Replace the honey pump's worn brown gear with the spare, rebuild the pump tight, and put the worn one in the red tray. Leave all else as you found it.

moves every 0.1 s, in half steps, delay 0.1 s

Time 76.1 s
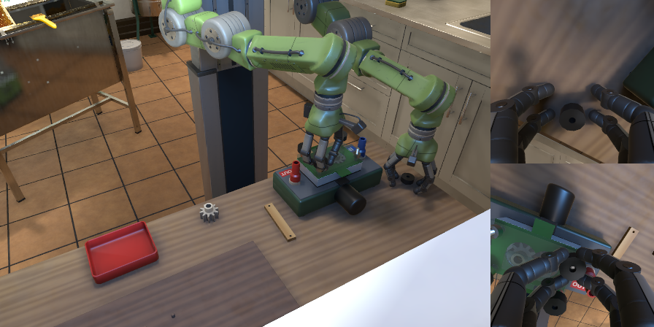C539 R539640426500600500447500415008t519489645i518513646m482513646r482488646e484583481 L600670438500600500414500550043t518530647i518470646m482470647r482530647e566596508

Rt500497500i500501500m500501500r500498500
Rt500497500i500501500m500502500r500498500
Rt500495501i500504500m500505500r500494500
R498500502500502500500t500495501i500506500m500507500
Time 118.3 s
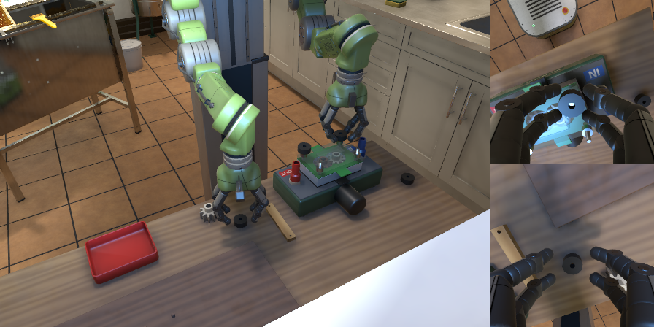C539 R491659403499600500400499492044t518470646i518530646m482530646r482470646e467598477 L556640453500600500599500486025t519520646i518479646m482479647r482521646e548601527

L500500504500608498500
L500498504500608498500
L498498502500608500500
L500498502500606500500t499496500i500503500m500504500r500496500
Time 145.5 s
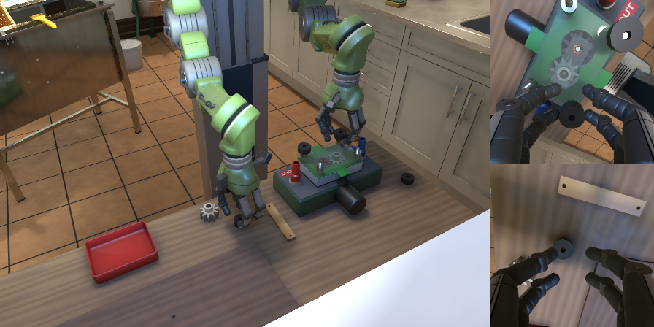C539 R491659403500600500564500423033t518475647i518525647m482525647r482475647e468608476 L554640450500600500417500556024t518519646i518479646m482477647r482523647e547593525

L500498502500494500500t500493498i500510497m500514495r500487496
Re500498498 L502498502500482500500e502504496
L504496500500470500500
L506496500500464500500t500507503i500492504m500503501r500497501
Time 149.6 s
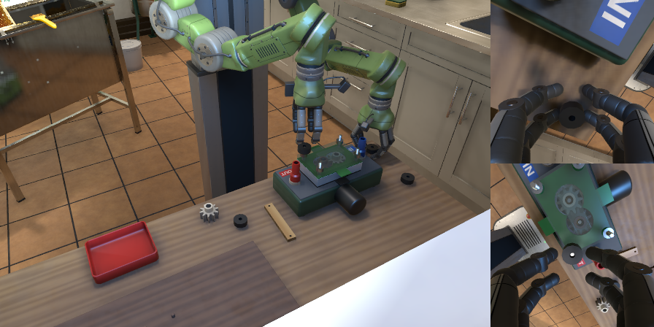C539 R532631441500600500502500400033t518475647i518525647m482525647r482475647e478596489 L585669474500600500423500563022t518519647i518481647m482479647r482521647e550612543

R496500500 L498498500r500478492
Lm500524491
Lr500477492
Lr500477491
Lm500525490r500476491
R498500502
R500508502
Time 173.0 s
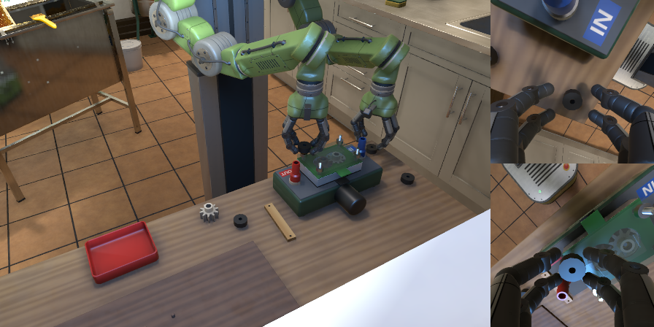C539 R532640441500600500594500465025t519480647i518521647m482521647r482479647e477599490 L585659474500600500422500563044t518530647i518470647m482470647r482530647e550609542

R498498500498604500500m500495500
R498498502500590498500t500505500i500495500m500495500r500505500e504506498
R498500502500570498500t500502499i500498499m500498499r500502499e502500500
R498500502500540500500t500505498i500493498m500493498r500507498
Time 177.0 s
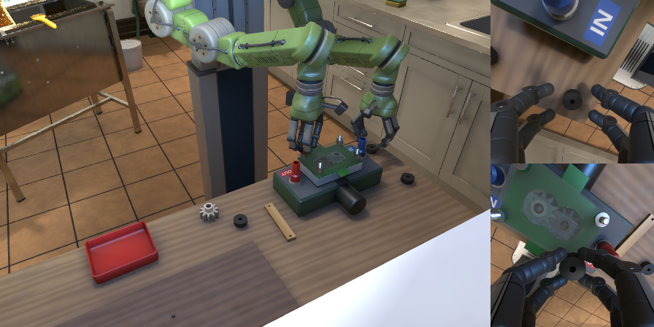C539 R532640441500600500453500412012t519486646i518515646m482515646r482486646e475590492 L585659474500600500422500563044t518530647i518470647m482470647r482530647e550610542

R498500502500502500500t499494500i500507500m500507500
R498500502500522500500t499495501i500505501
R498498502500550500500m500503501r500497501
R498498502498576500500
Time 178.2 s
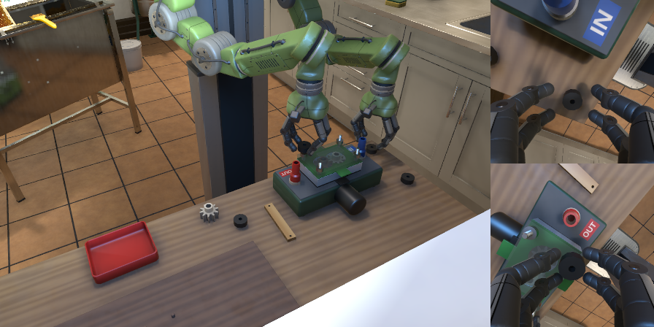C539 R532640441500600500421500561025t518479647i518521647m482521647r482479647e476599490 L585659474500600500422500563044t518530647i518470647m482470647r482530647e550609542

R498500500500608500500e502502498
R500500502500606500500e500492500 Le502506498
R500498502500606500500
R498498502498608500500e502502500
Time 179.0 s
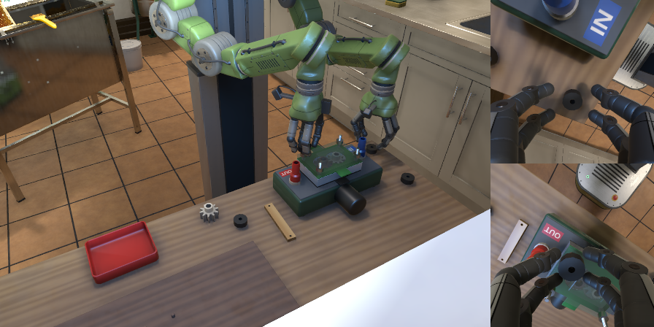C539 R532640441500600500565500576025t518479647i518521647m482521647r482479647e476599490 L585659474500600500422500563044t518530647i518470647m482470647r482530647e550610542

R498498500500608500500e502498498
R498498500500608500500e502498498
R500498502498608500500e502500500
R498500502498608500500e502502500
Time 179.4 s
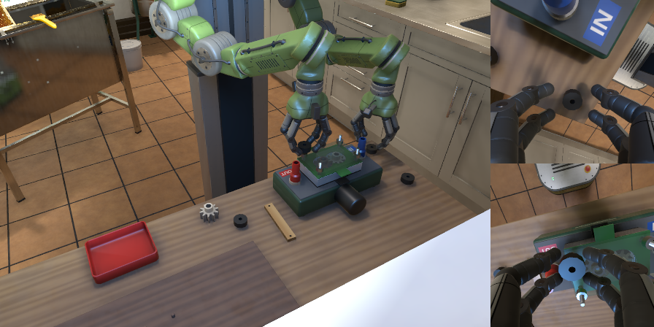C539 R532640441500600500600500506025t518479647i518521647m482521647r482479647e477599490 L585659474500600500422500563044t518530647i518470647m482470647r482530647e550610542

R498500502500608500500t500502500i500498500m500497500r500502500e500500498
R498498502500608498500t500505500i500495500m500494500r500506500e500500498
R498498500500606498500t500505500i500495500e500500500
R498500500500592500500t500505500i500495500m500494500r500506500
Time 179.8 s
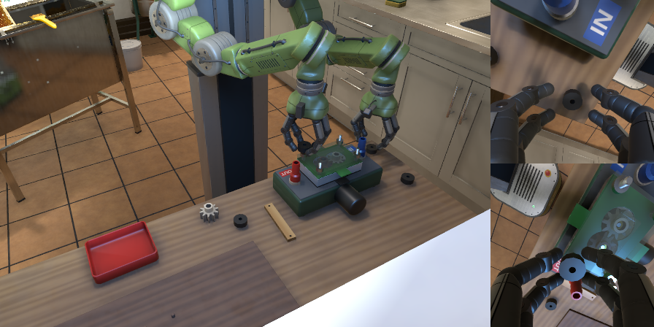C539 R532640441500600500574500432018t518483647i518517647m482517647r482483647e477599490 L585659474500600500422500563044t518530647i518470647m482470647r482530647e550610542

R498498502500574500500t500503499i500496499m500496499r500504499e504506498
R500498502498546500500t500506498i500492497m500491497r500508497
Rt500508497i500488495m500487495r500512495
R498498502t500505498i500492497m500492497r500508497
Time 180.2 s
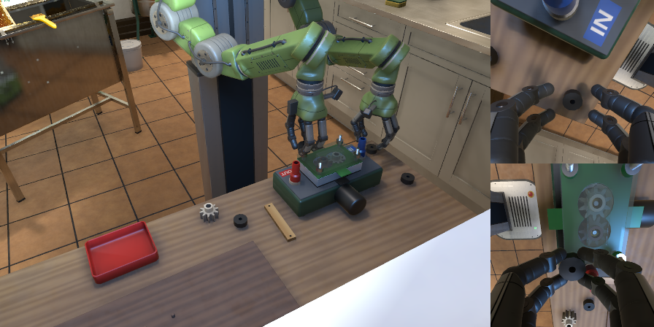C539 R532640441499600500544500410010t518487646i518513646m482512646r482486646e477600490 L585659474500600500422500563044t518530647i518470647m482470647r482530647e550610542

hold
Rt500505498i500492497m500492497r500509497
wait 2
R498496504
hold
Rt500505498i500490496r500510496
Ri500491497r500509497
hold
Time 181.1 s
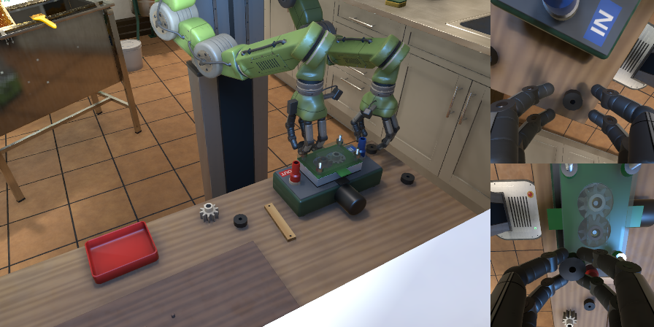C539 R532640441499600500545500411009t519489645i518513646m482512646r482487646e477600490 L585659473500600500422500563044t518530647i518470647m482470647r482530647e550610542

R498496504500492500500t500506498i500489496m500490496r500511496
R500496504500466500500i500487495m500488495r500512494
R500496502502438500500t500506498r500513495
R500496502502414500500t499504498i500490496m500491496r500510496e496478502 Le502502498
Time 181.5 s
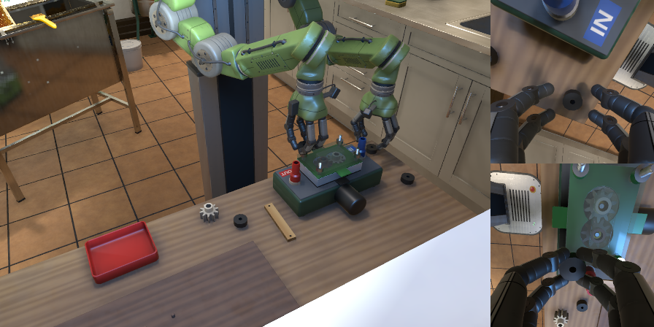C539 R532640441499600500565501424006t519490645i518513646m482511646r482489646e477599490 L585659473500600500423500563044t518530647i518470647m482470647r482530647e550610542

R500496504500398500500t499503499i500492498m500494498r500507498
R500496504500394500500t499501499i500494498m500496498r500505498
R500496504500392500500t500501500i500496499m500497499r500504499
R498496504500392500500t500501500m500498499r500503499
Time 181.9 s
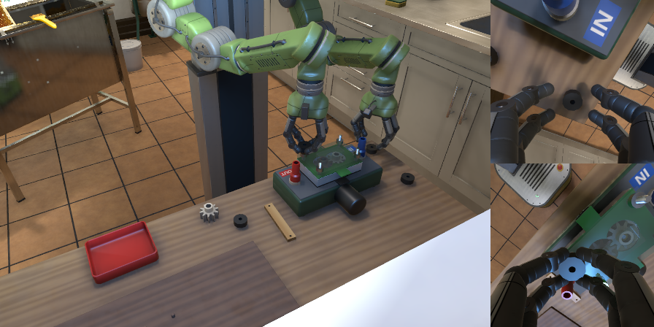C539 R532640441499600500600501491008t519489646i518513646m482511646r482488646e476595491 L585659473500600500422500563044t518530647i518470647m482470647r482530647e550610542

R498496504500392500500t499500500i500497499m500499500r500502499
R498498504502392500500t499500500i500497499e500494500
R498498504500392500500i500498499r500502499
R498498504500394500500m500500499e502498498
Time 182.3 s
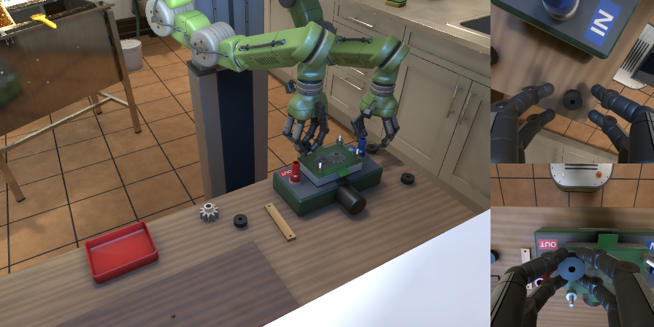C539 R532639441500600500576500565008t519488646i518513647m482511646r482487646e475593492 L585659474500600500422500563044t518530647i518470647m482470647r482530647e550610542

R498498504500394500500e504502498
R498496502500392500500m500501500e504502498
R498496502500392500500i500499500r500502500e502498498
R498498502500392502500e502498498
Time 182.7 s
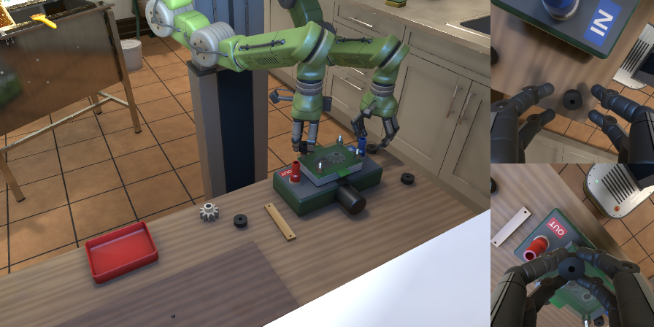C539 R532639441500600500506500600009t519488646i518513646m482511646r482487647e475593491 L585659474500600500422500563044t518530647i518470647m482470647r482530647e550611542

R498498502500394502500
R498498502500394500500e500498500
R500498502500392500500t499500500e502506498
R500498502500392500500
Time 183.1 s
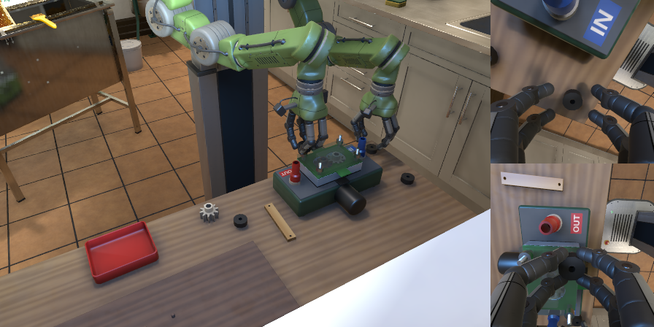C539 R532639441500600500433500574009t519488646i518513647m482512646r482487647e475593491 L585659474500600500422500563044t518530647i518470647m482470647r482530647e551611541

R498498504500392500500
R498498504500394500500
R500498504500400500500t500499500r500501499
R500498504500416500500t500497500i500502499m500503500r500498499
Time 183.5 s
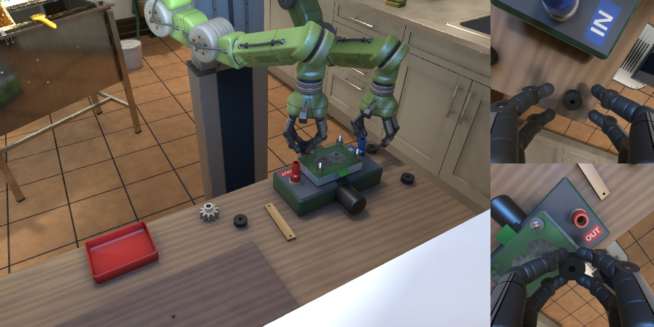C539 R532639441500600500400500505009t519488646i518513647m482512646r482487647e475589492 L585659473500600500422500563044t518530647i518470647m482470647r482530647e551611541

R498498502500440500500t500496501i500503500m500504501r500497500
R498498502500470500500t499490500i500509500m500510500r500490500
Rt499484500i500515500m500517500r500484500
Rt500486500i500516500m500518500r500486500
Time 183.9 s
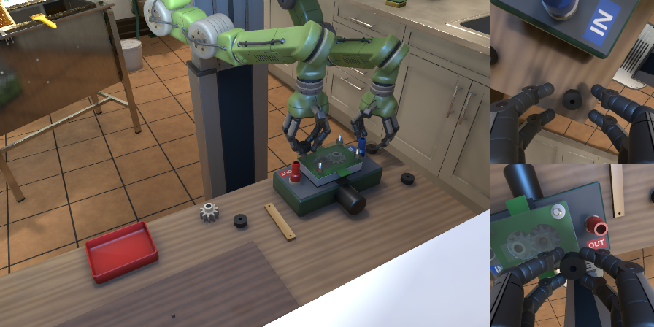C539 R532639441500600500403500477027t518478647i518521647m482520646r482479646e474588492 L585659474500600500422500563044t518530647i518470647m482470647r482530647e551611541

Rt500493500i500509500m500510500r500492500
R498498500500500500500i500502500m500503500
R500498498m500499500
R501500490m500498500
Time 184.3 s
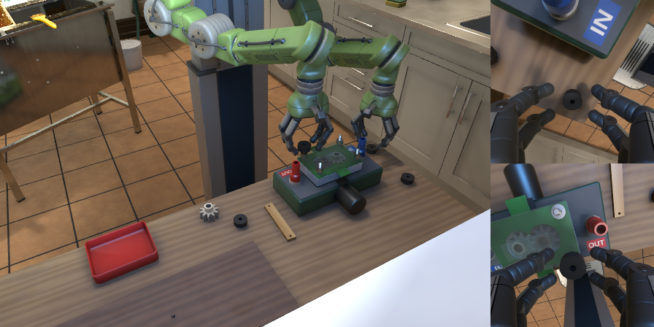C539 R532639441500600500403500477042t518471647i518529647m482530646r482471646e475588492 L585659474500600500422500563044t518530647i518470647m482470647r482530647e551611541

R503500484
R503500482
R501502486
R499500492
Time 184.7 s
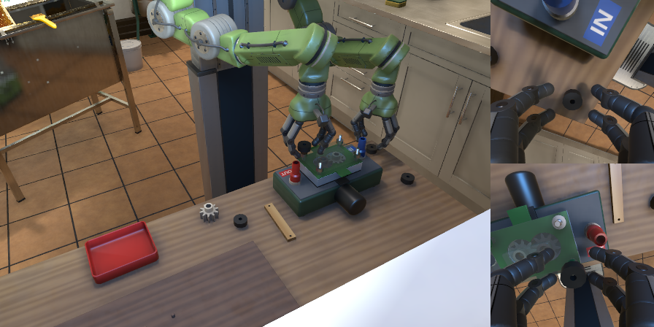C539 R533640437500600500403500477042t518471647i518529647m482529646r482471646e477588489 L585659474500600500422500563044t518530647i518470647m482470647r482530647e551611541

hold
R498498502
Rt500504500i500495500m500496500r500504500
Rt500505500m500495500r500505500
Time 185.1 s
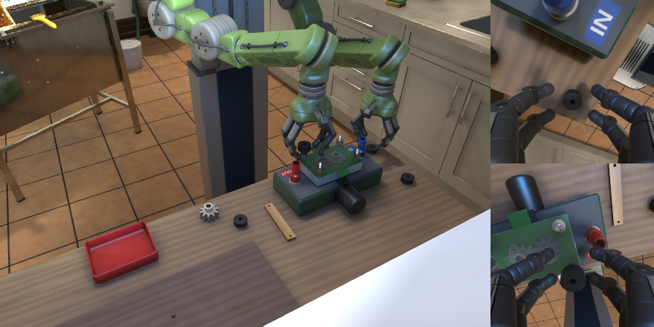C539 R533639437500600500403500477040t518472647i518528647m482528646r482472646e477588489 L585659474500600500422500563044t518530647i518470647m482470647r482530647e551611541

Rt500505500i500495500
Rt500505500i500495500m500495500r500505500
Rt500505500i500495500m500495500r500505500
Rm500499500
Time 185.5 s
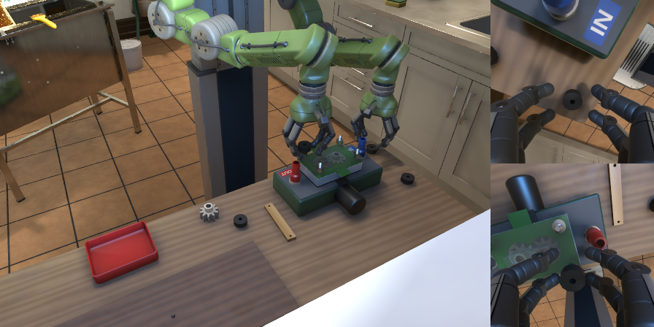C539 R533639437500600500403500477027t518479647i518522647m482523647r482477647e477588489 L585659474500600500422500563044t518530647i518470647m482470647r482530647e551611541

Rt500502499i500496498m500495498r500504498
Rt500504498i500492497m500490497r500509497
R500500502500494500500t500506497i500489495m500486495r500513495
R502498502500482500500i500491497m500487496
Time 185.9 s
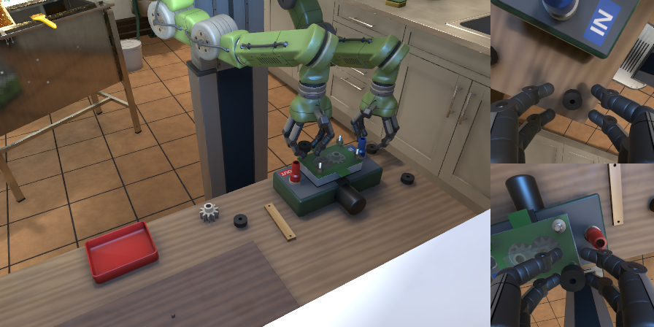C539 R533639437500600500403500476014t518483645i518514644m482522646r482478646e477588489 L585659474500600500422500563044t518530647i518470647m482470647r482530647e551611541

R504496504500470500500t500503499r500512496
R504494504500464500500i500499500
R504494504500462500500
R504496506500462500500
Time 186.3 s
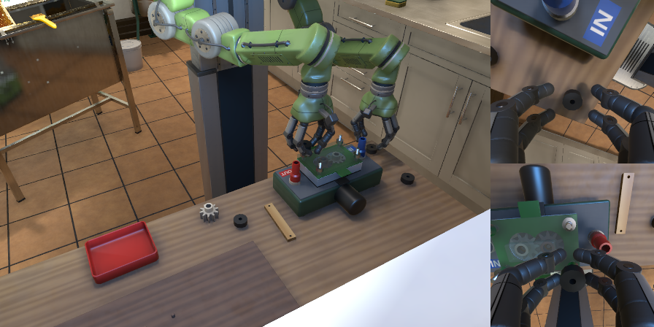C539 R534639437500600500412500452007t518486644i518509642m482522646r482478646e477586489 L585659474500600500422500563044t518530647i518470647m482470647r482530647e551611541

R504496506500462500500
R502496506500462500500
R502494506500462500500
R502496506500464500500
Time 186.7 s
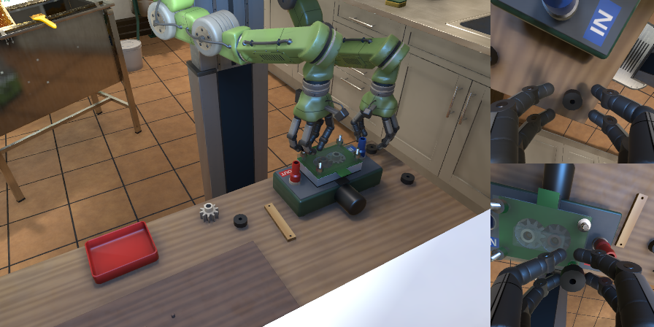C539 R535638438499600500429500429007t518486644i518509642m482522646r482478646e478585489 L585659474500600500422500563044t518530647i518470647m482470647r482530647e551611541

R502496506500470500500
R500498504500484500500
hold
hold
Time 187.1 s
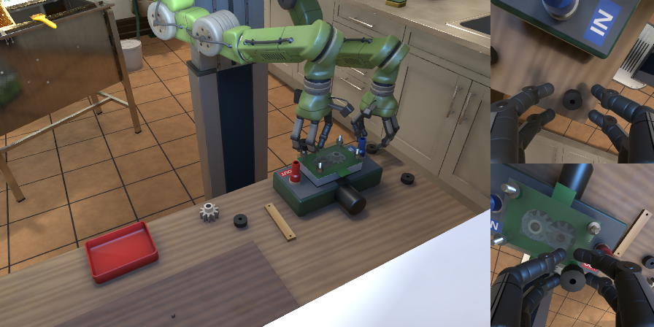C539 R535638438499600500440499420007t518486644i518509642m482522646r482478646e478585489 L585659474500600500422500563044t518530647i518470647m482470647r482530647e551611541

R498486502 L496488500500502500500i500501500m500501500
R494474500500502500500e502506496 L494474498500504500500t500496499i500507499m500506499r500494499
R469470490500510500500e492516497 L492450495500508500500t500498500i500503500m500502500r500498500
R440476480500522500500e478516500 L487428491500512500500t500497499i500504499m500503499r500497499e503482492
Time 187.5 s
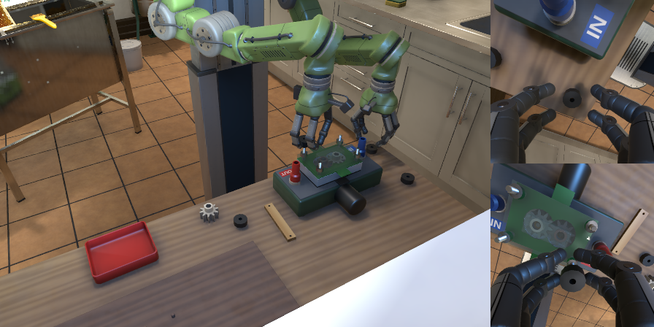C539 R533634437500600500438499422007t518486644i518509642m482522646r482478646e477587489 L584654473500600500425500566038t518528646i518474647m482473646r482527646e551609541

R418486474500530500500e468520504 L479414484500516500500t500494499i500508498m500508498r500492498
R406496471500534500500 L470412476500518500500t500499500i500499500m500499500r500500501
R405510469500536500500e468532504 L455426461500520500500t500501501m500498501r500502501
R414524472500536502500e474538502 L440450448500520500500
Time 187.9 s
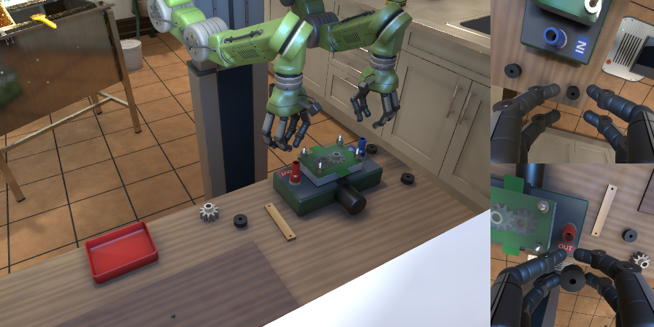C539 R514633431501600500421500439007t518486644i518509642m482522646r482478646e470592491 L577636467500600500434501575034t518526646i518475646m482475646r482525646e551600536

R424540476500536502500e478534506 L433472437500518500500
R434556477500536502500e478532508 L429490433500518502500e491466455
R442574480500536502500e483538509 L425498433500518502500e487464455
R447582484500536500500e490520505 L425498435498516500500e486480449
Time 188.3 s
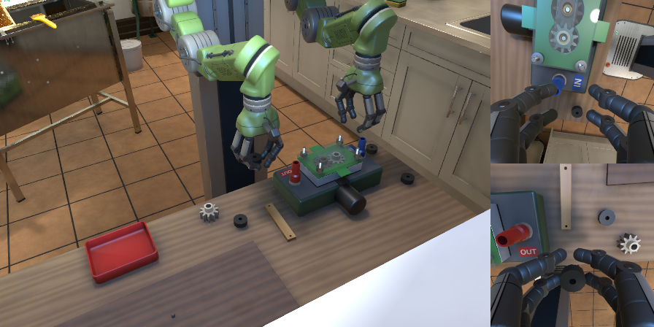C539 R500645425500600500407500463007t518486644i518509642m482522646r482478646e465600492 L562633453500600501445500583038t518527647i518473646m482473647r482527647e550592525

R449586488498534500500 L431500441498516500500
R455580487498532500500 L440498448498514500500
R471568492498522500500 L455498463498510502500
R488554497498510500500 L474498478
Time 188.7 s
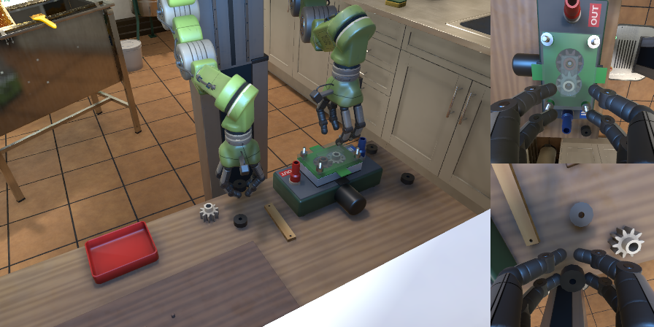C539 R490662422500600501401500485007t518486644i518510642m482522646r482478646e462606494 L549633441500600501454500589038t518527647i518473646m482473647r482527647e546590516

R496538502 L489500491498502500500
R500526504
R502512504
R500502502
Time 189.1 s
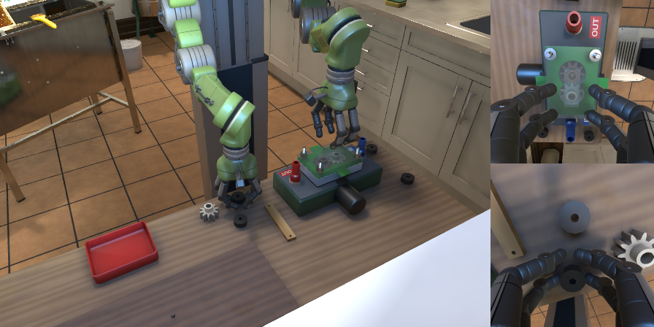C539 R490669422500600500401500486007t518486644i518510642m482522646r482478646e462608494 L548633440500600500454500589038t518527647i518473646m482473647r482527647e546590514

hold
hold
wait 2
L502498504
R502500502
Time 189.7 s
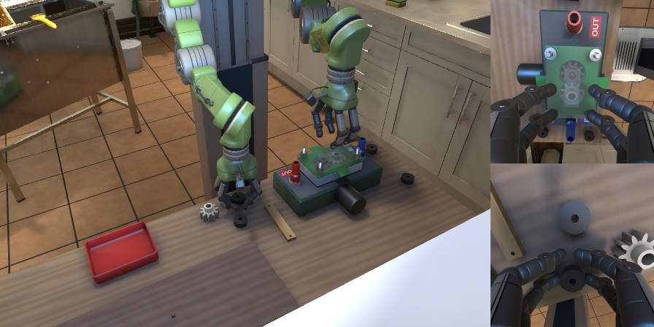C539 R490669422500600500401500486007t518486644i518510642m482522646r482478646e462608495 L548633440500600500454500589038t518527647i518473646m482473647r482527647e546591515

hold
hold
hold
R500500502 L500512502
R500502502 L498526502
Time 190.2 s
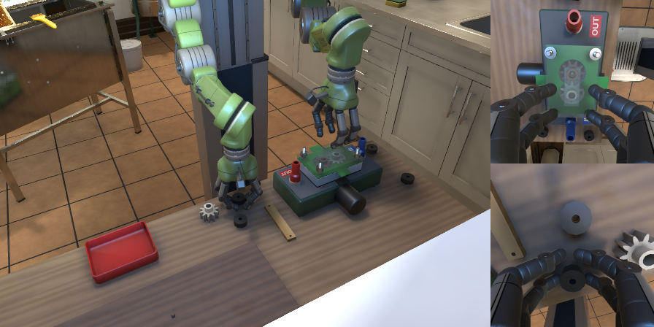C539 R490669422500600500401500486007t518486644i518510642m482522646r482478646e462608494 L548633440500600500454500589038t518527647i518473646m482473647r482527647e546591515

Rt500496501i500505502m500492498r500507498 L498536502500500502500
Rt500489503i500514504m500501500r500498500 L498540502
Rt500485503i500519504m500507501r500492501 L500536502
Rt500488502i500516503m500508501r500492501 L500528502
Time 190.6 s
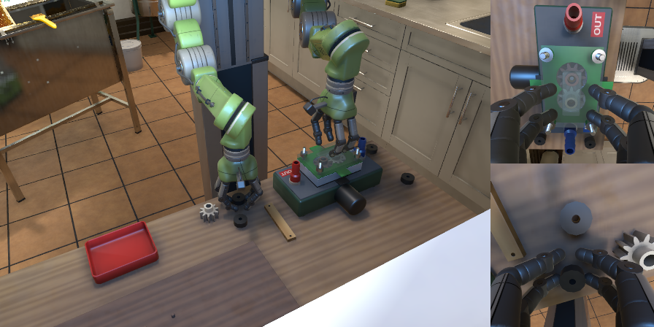C539 R490669422500600500401500486021t518480646i518517645m482523646r482477646e462608494 L548641440499600500454499589038t518527647i518473646m482473647r482527647e546595515

Ri500510501m500508501r500493501 L500514502
Rt500497500m500504500r500497500
Rm500501500
Lt500497500i500503500m500503500r500497500
